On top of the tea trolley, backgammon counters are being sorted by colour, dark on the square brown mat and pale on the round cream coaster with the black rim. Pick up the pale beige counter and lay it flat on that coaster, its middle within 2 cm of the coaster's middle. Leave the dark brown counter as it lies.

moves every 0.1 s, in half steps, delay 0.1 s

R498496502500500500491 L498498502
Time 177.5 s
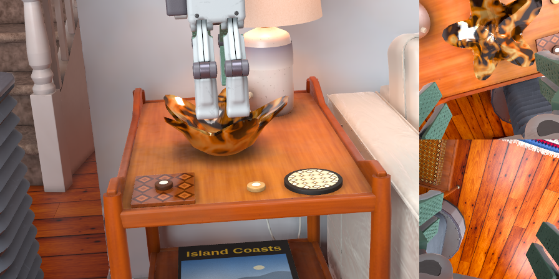C519 R499548422500600500504500400112e409505377 L487546554499600500503500400112e422503629

R499500510
R501508524500500500483
R504520544
R507528564500500500490
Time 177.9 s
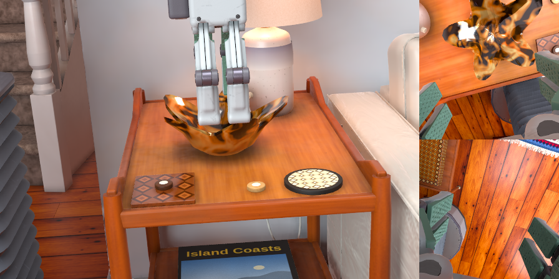C519 R500550426500600500504500400094e410505378 L487546554499600500503500400112e422503629

R510536581
R511542591500500498489e546498541
R511544593
R511544593500500500489
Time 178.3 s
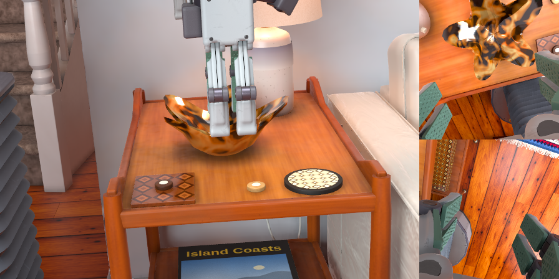C519 R503560445500600500504500400077e420505386 L487546555499600500503500400112e422502629

R513544593
R513544595500500498490e549506559
R513544593500500498500
R511544593500500498489
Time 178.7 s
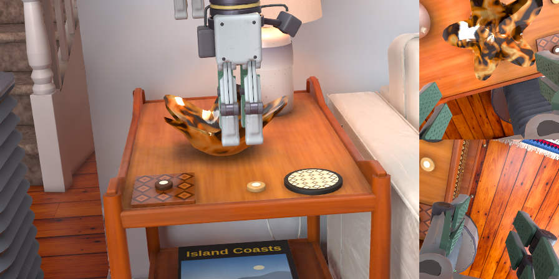C519 R506570465500600499503499400059e430507398 L487546555499600500503500400112e422503629

R511544593
R513544593e542518572
R513546591e540518576
R511548589e536526576
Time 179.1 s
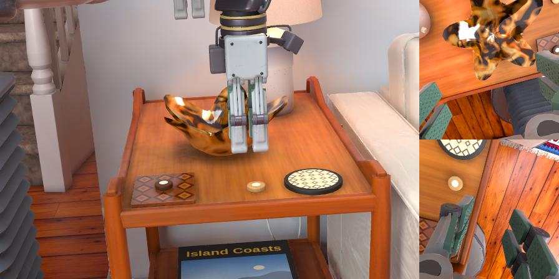C519 R509581485500600499503499400050e439511413 L487546555499600500503500400112e422503629

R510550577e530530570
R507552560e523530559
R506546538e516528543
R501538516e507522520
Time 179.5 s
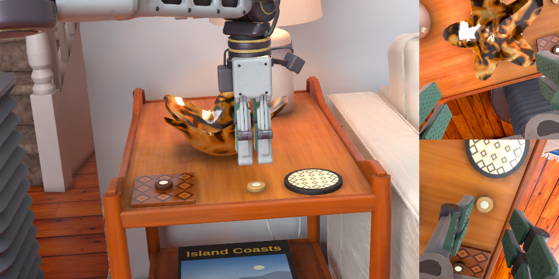C519 R511591498500600499503499400050e444515423 L487546555499600500503500400112e422503629

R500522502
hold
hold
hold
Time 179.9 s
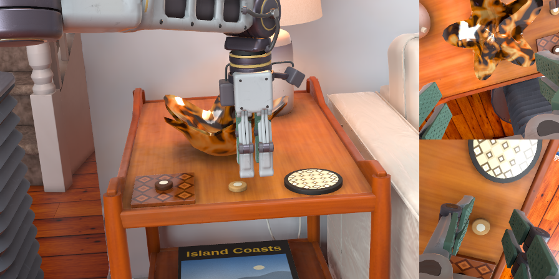C519 R511595499500600500503500400050e445517425 L487546555499600500503500400112e422503629

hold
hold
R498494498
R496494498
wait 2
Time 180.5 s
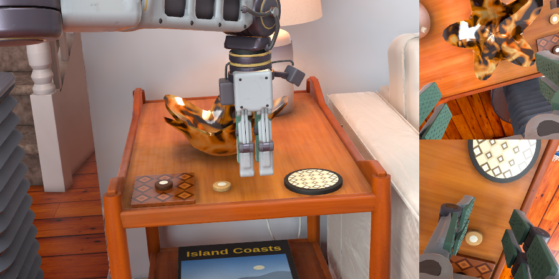C519 R511595499500600500503500400050e445517425 L487546555499600500503500400112e422503629

hold
R482496503
R462496506
R444500507
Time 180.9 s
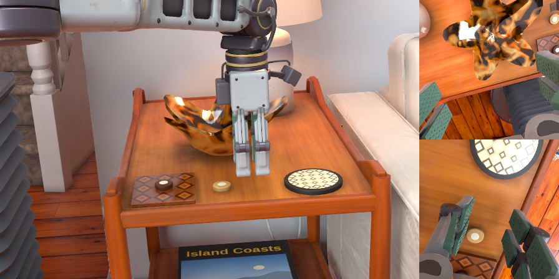C519 R507595500500600500503500400050e444517423 L488546555499600500503500400112e422503629

R439508509
R456522508e498504494
R476534503
R490532499
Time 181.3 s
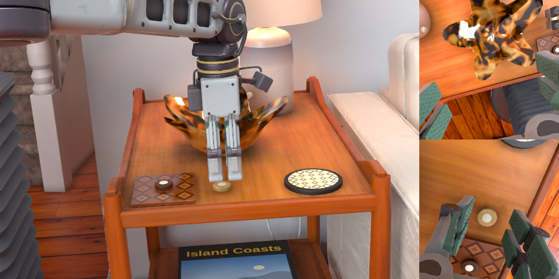C519 R498599502501600500503500400050e443517420 L487546555499600500503500400112e422503629

R496522500
R498508500
hold
hold
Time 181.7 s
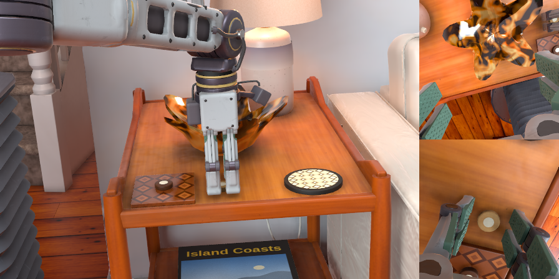C519 R498603502500600500503500400050e443519420 L487546555499600500503500400112e422503629

R498498498500500500472
hold
hold
hold
hold
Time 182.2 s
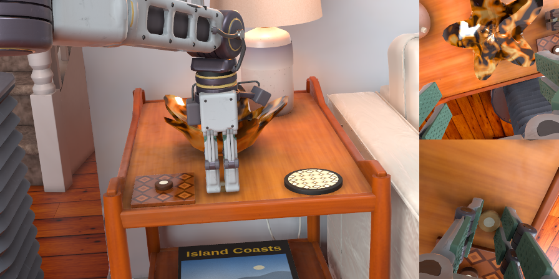C519 R498603502500600500503500400027e443519420 L487546555499600500503500400112e422503629

hold
R498494500500500500493
R500482500500500500504
R504466500
R520452499
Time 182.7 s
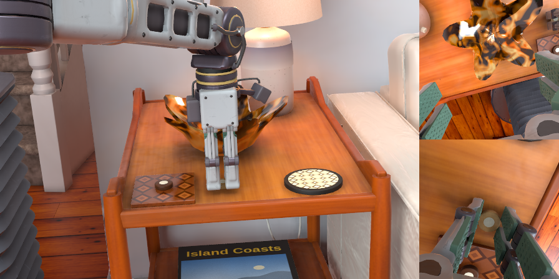C519 R498600502500600500503500400027e443518420 L487546555499600500503500400112e422503629

R542446500
R568462500e514496547
R588482499e517508563
R588494501e516518569
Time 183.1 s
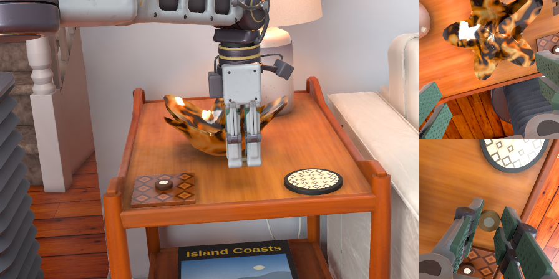C519 R509592502499600500503500400027e444516425 L487546555499600500503500400112e422503629

R580498500e516524573
R570500500e510522571
R562502499
R554506499
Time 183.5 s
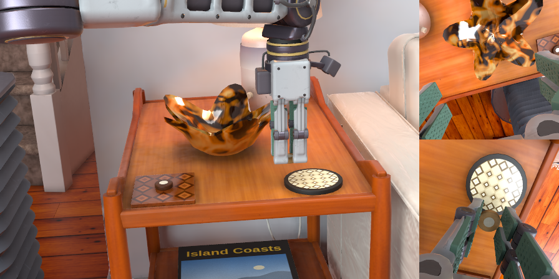C519 R528593502499600500503500400027e448521442 L487546555499600500503500400112e422503629

R538512500
R520520499
R506516498
hold
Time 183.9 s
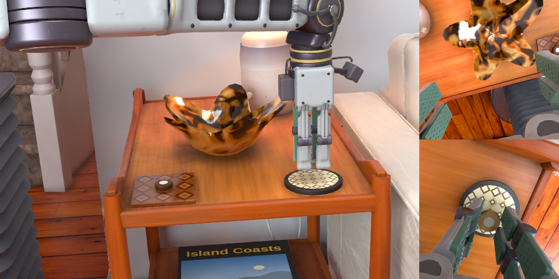C519 R534596502500600500503500400027e448525450 L487546555499600500503500400112e422503629

hold
hold
R498504500
R500512500
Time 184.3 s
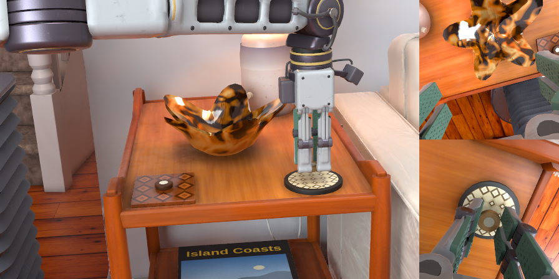C519 R534596502500600500503500400027e448525450 L487546555499600500503500400112e422503629

R498514500
R498510498
R498508498
R496506498
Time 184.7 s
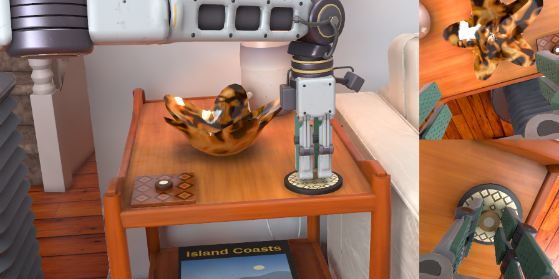C519 R535600502500600499503499400027e448527451 L487546555499600500503500400112e422503629

R496502498
hold
hold
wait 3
R494496498
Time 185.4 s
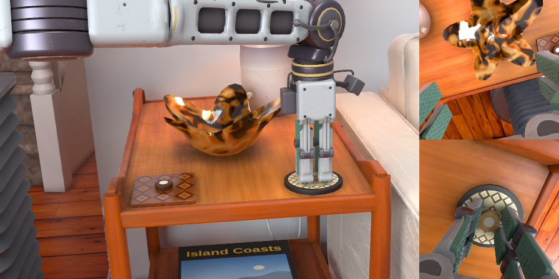C519 R535601502500600500503500400027e448528452 L487546555499600500503500400112e422503629

hold
hold
hold
R496496498500500500515
hold
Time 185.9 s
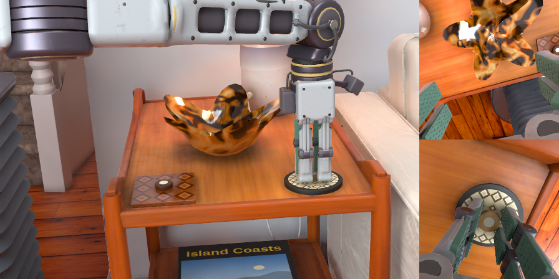C519 R534601502500600500503500400027e448527451 L487546555499600500503500400112e422503629

hold
hold
R496488498500500500511
R496472498
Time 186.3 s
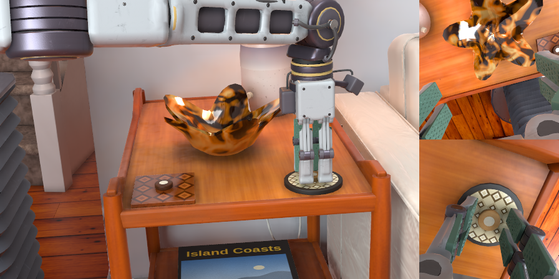C519 R534601502500600499503499400044e448527451 L487546555499600500503500400112e422503629

R498446498502500500510
R496420498
R496406500e498456508
R496408500e497462514
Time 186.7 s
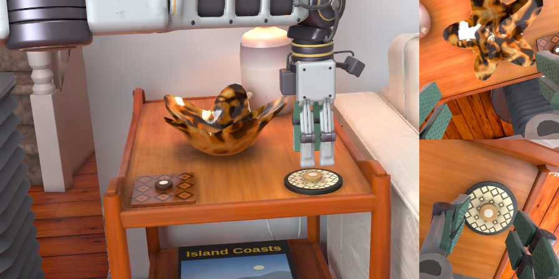C519 R534588502500600500503500400060e448520449 L487546555499600500503500400112e422503629

R496424498e497472514
R496446498
R498466498
R496484498
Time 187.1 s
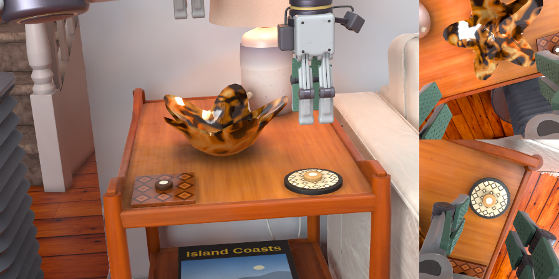C519 R534575502500600500504500400060e447515449 L487546555499600500503500400112e422503629

hold
hold
hold
hold
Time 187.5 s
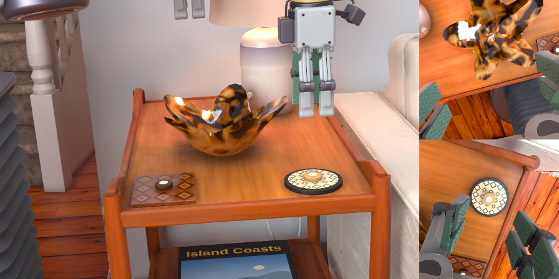C519 R534573502500600500504500400060e447514450 L487546555499600500503500400112e422503629

hold
hold
hold
hold
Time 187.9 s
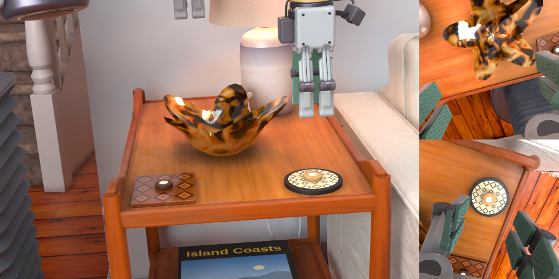C519 R534573502500600500504500400060e447514450 L487546555499600500503500400112e422503629

hold
hold
hold
hold
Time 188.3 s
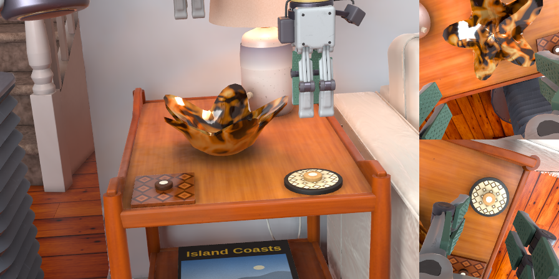C519 R534573502500600500504500400060e447514450 L487546555499600500503500400112e422503629

done
